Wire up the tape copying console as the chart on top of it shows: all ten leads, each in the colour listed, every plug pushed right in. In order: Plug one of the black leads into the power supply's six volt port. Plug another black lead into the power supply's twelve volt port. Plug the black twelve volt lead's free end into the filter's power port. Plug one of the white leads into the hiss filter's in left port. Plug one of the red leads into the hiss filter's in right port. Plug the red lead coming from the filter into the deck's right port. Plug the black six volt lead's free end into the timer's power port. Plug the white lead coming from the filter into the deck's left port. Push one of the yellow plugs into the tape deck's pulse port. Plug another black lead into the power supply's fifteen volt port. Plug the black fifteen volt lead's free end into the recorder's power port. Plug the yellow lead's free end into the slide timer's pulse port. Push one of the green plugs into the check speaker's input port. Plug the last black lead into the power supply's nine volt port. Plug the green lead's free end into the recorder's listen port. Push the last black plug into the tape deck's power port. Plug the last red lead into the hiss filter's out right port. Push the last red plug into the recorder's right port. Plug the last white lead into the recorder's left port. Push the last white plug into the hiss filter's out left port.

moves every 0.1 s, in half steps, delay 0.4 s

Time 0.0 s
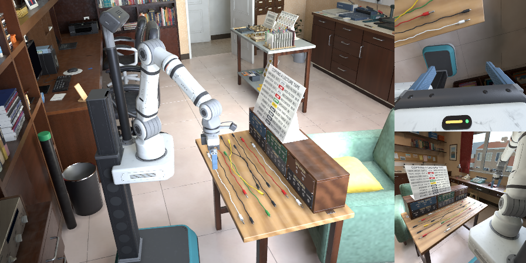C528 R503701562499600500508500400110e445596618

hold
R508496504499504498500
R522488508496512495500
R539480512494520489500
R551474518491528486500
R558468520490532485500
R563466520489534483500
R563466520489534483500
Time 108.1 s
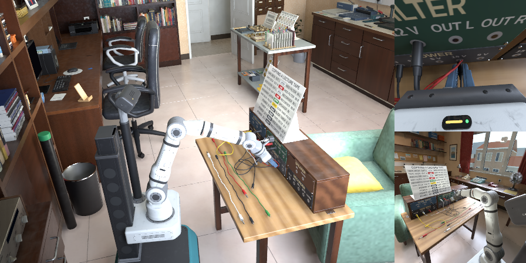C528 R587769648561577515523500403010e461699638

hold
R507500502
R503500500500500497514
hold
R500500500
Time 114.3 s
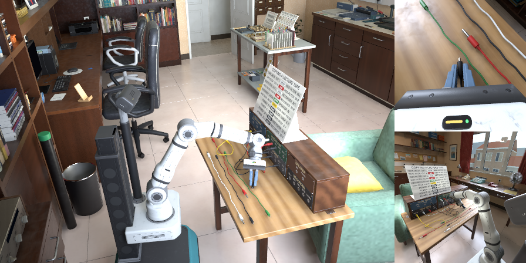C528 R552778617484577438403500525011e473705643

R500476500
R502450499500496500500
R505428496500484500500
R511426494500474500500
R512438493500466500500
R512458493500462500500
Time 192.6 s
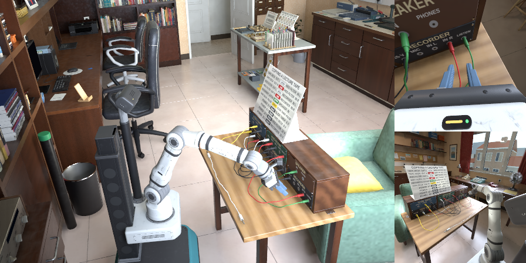C528 R583760577564576495492500400027e463702619

R443500482500540500500
R442500480500540500500
R441498482500540500500
R441500482500540500500
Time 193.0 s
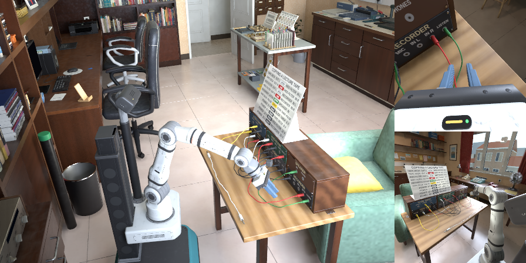C528 R572759573560576477465500407027e454697624

R442500483500540500500
R440502484501540502500
R440500484501542502500
R440502484500542500500
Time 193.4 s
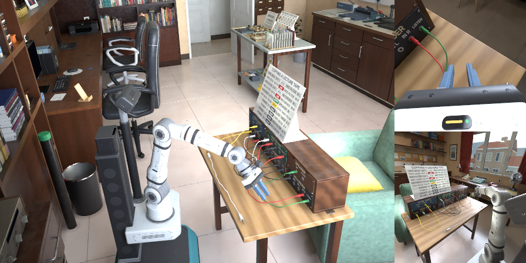C528 R560759570552576461440500420027e446695628

R440506484500540500500
R440510484500540500500
R443514485500538500500
R446514488500536500500
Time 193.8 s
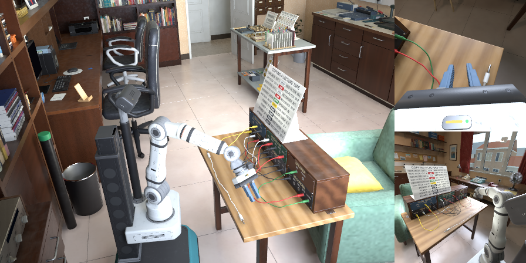C528 R548760566538577448420500440027e441694631

R455514490500530500500
R471510493500520500500
R486506496501510502500
R493502498
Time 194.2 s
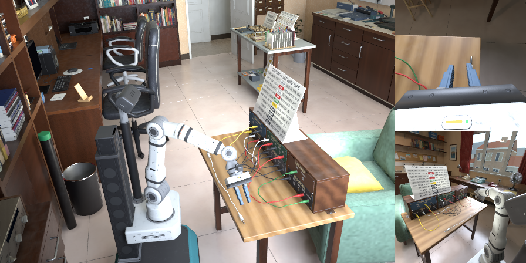C528 R536762563523576440407500464027e438693632

hold
hold
R502518493500500500497
R504538489500498500500
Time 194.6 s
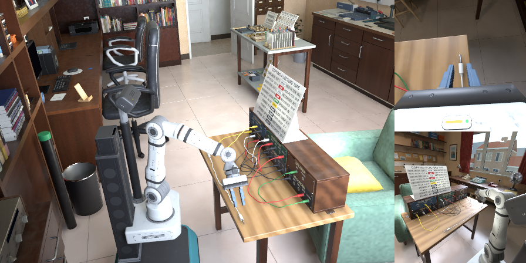C528 R530764562515577438403500477027e438693632

R504554486
R504554492
R503548495
R502532499
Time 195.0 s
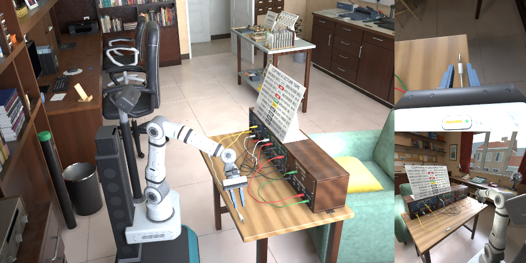C528 R530766561515577438403500477024e438693632

R500516500
R498506501
hold
R500500500500500500477
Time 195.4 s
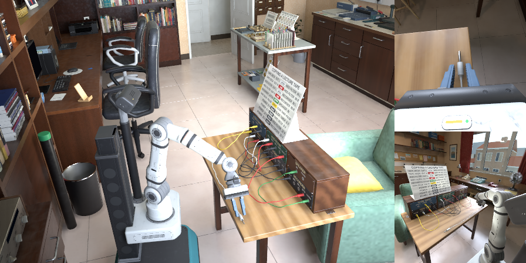C528 R531776559516577438403500476024e443694630

hold
hold
R500498500
hold
hold
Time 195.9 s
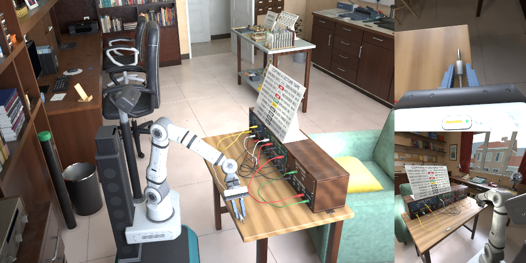C528 R531778559516577438403500476024e443694630

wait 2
R500478500
R504452502500496500500
R518432509500486500500
R533428514500474500500
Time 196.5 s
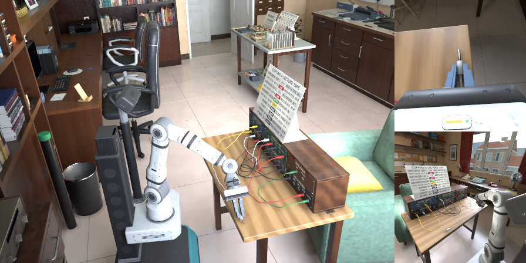C528 R531778559515577438403500476012e443694630

R542438520500466500500
R546454521500464500500
R550472523499462498500
R550484523499462498500
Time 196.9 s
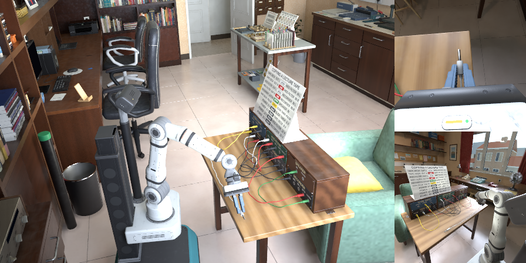C528 R532770560518577439404500472012e441694631

R549492525500462500500
R549494525500460500500
R548494523500460500500
R548494523500462500500
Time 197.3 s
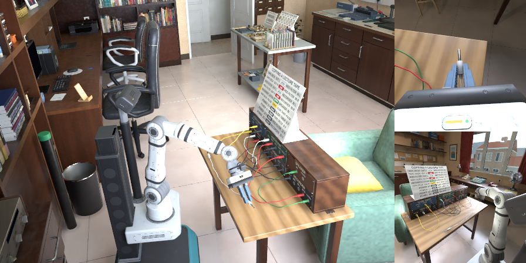C528 R542760564533577445414500449012e438693632

R547494526500462500500
R547492526500460500500
R547492526500460500500
R547494526500462500500
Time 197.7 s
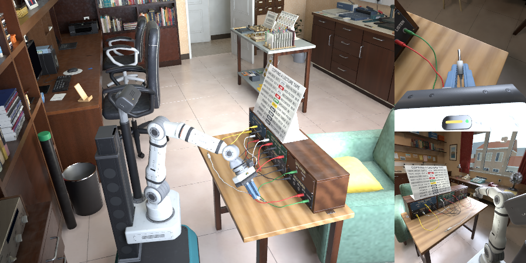C528 R552758569547577456431500427012e440694631

R546494527500462500500
R544494526500460500500
R544494526500460500500
R544494526500460500500
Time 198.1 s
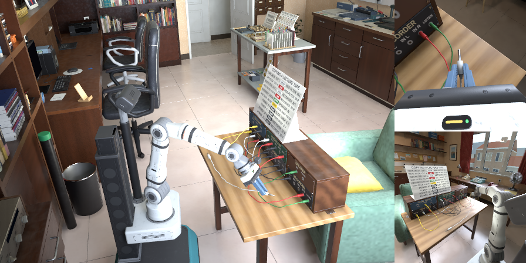C528 R562757575556577470454499411012e444694629

R544492528500462500500
R544492528500462500500
R543490527500460500500
R542492525502462499500
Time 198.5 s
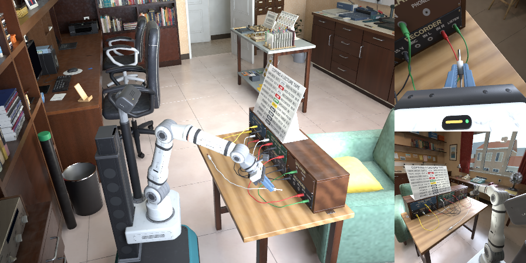C528 R571756580562577487480499402012e450696626

R539514522502470499500
R535538518500478500500
R529564510500488500500
R520570509
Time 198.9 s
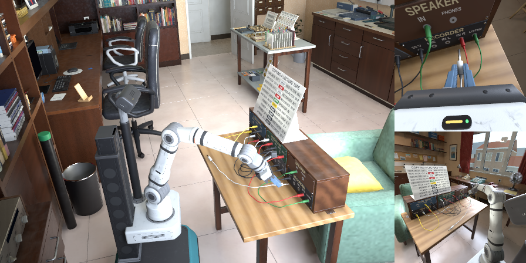C528 R580754586563577504507499400012e458699622

R516558513
R517538517
R510516512
hold
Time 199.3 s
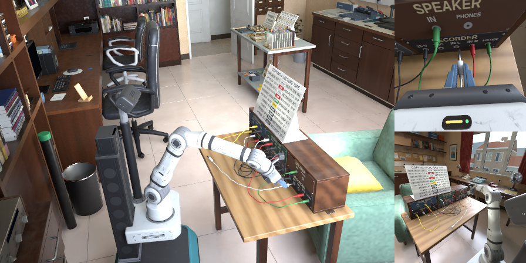C528 R587761589561577515524500403012e467703619

hold
hold
R507500502
R514500504
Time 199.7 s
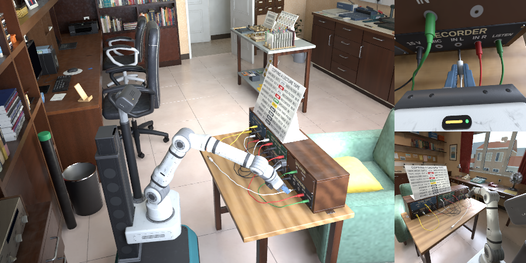C528 R591770592562577515524500403012e470705619

R517500504
R514498504
R513498503
R513500503
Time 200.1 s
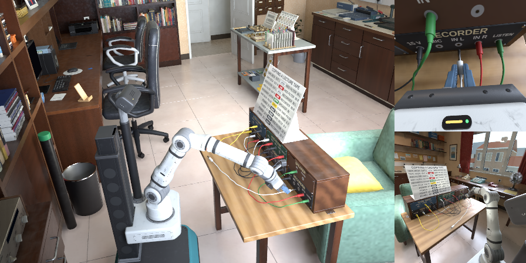C528 R591770592562577515524500403012e470705619

R515500503
R517500504
R519500505
R521498506
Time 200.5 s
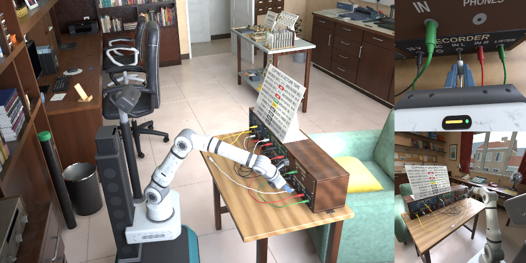C528 R594770593562577515524500403012e472707618

R524500506
R524500506
R528500508
R526500507
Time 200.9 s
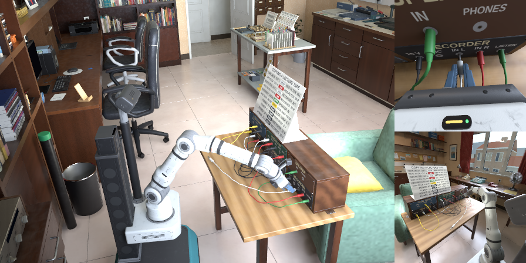C528 R597770594561578515524500403012e475708618

hold
hold
R508500504
R504500502500500497514
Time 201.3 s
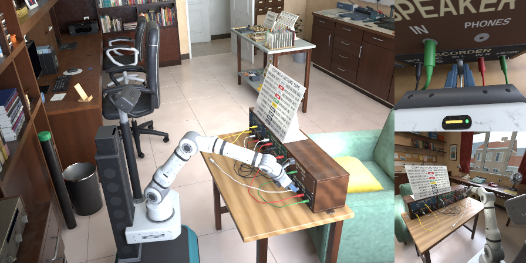C528 R600770595561578515524500403012e478710618

hold
R501500502500500497500
hold
R500498500
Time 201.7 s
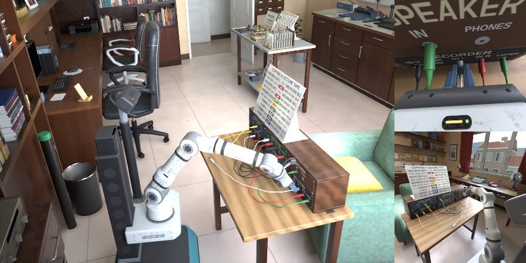C528 R601770595561578515524500403012e479710618

hold
R497498500
R481484495
R462466492500498500500
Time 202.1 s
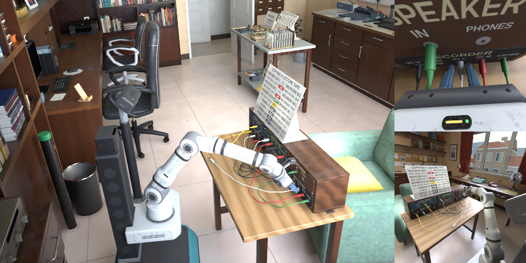C528 R601770595561578515524500403026e478710618

R438448500500492500500
R419442515500484500503
R409440534500476500500
R410448548500468500500
R418464560500462500500
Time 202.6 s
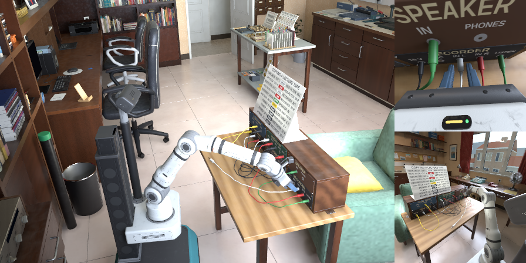C528 R598767594562577515524500403026e475708618

R424478565501458502500
R431490570501458502500
R436498571501458502500
R439500574500458500500
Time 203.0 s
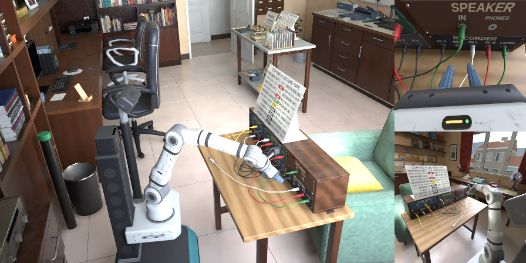C528 R580755600559577524539499408029e460700622

R439502571500458500500
R439500571500460500500
R440500568500460503500
R438500569500460503500
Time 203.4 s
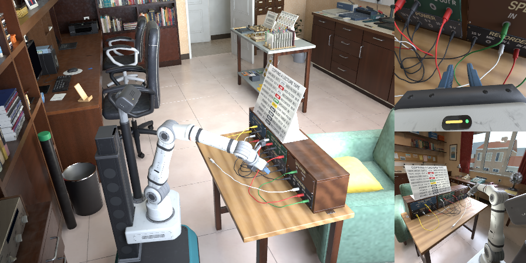C528 R565752614550577540563500423029e451696626

R438502569501458502500
R438500567500458500500
R438502567500458500500
R438500567501460502500
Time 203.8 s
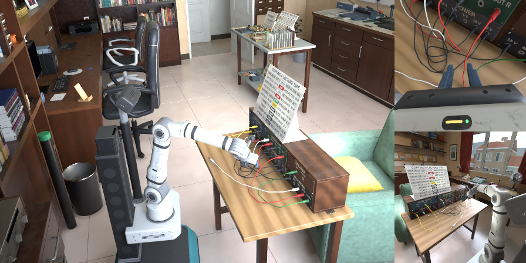C528 R553752628536577552583500444029e445694630

R437500565501460502500
R437500565500460500500
R437500565500460500500
R439502564501460502500
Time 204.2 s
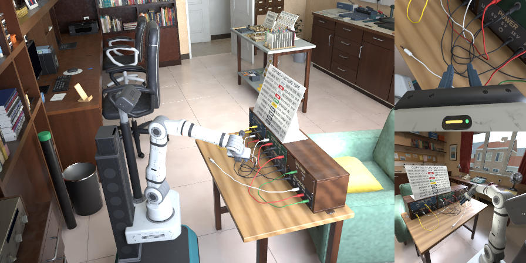C528 R540752642519577561595499470029e440693633

R439506564501460502500
R436514564500460500500
R434526562500460500500
R436538558501460502500
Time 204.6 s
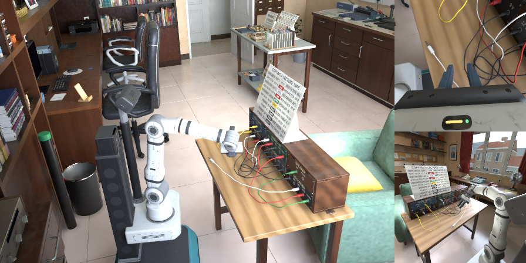C528 R527752656502577564600499498029e435693636

R441546554501464502500
R452540542500472500500
R466530528500480500500
R483516514
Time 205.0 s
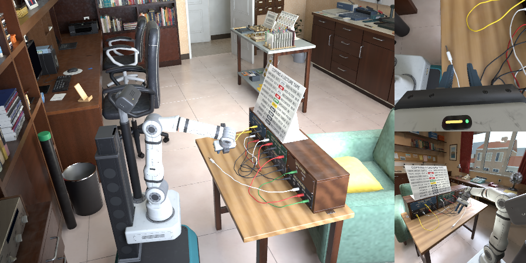C528 R514755669483577562596500527029e432692637

R495506507500496500500
hold
hold
R499516506500500500495
